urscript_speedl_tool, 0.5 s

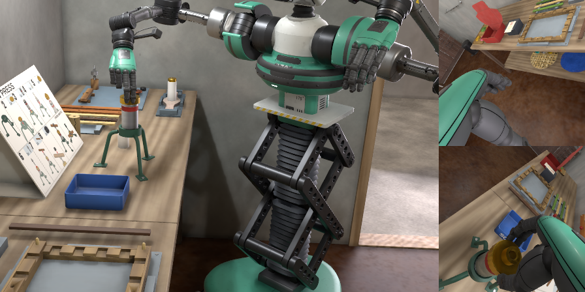R -242 442 1563, 0 100 1, 18 1 -98, 51, tips 13 13 124, 24 80 125, 6 79 125, -9 41 58, -21 41 52. L 327 274 1182, 0 100 0, 65 0 76, 96, tips 15 12 123, 21 -106 124, 4 -106 125, -13 -107 122, -28 -104 102. Base. Camera 1472, 2 35 94, 100 -5 0

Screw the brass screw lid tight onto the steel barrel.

speedl(in_tool([0.001, 0.000, 0.000, -0.01, 0.01, 1.73]), a=5) # right
rq_move(158) # right
set_thumb([0.003, 0.000, -0.002]) # right
set_index([0.000, 0.000, 0.000]) # right
set_middle([0.000, 0.000, 0.000]) # right
set_ring([-0.002, 0.001, -0.001]) # right
set_little([-0.001, 0.001, -0.003]) # right
speedl(in_tool([0.000, 0.000, 0.000, 0.00, 0.00, 0.00]), a=5) # left
rq_move(0) # left
set_thumb([0.000, 0.000, 0.000]) # left
set_index([0.000, 0.000, 0.000]) # left
set_middle([0.000, 0.000, 0.000]) # left
set_ring([0.000, 0.000, 0.000]) # left
set_little([0.000, 0.000, 0.000]) # left
set_base([0.000, 0.000, 0.000])
